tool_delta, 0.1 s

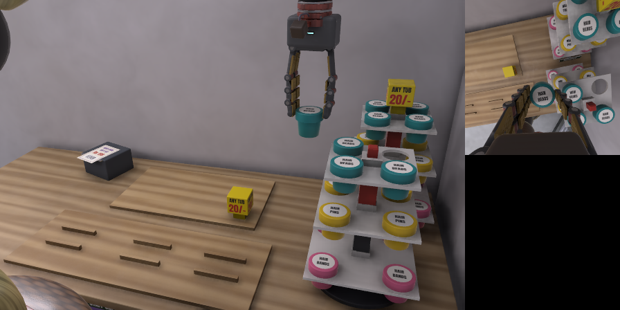R 149 270 782, 0 100 1, 89 0 -45, 56. Base. Camera 618, -2 43 90, 100 4 0

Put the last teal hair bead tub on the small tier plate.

R497551473499500500496 B500500500
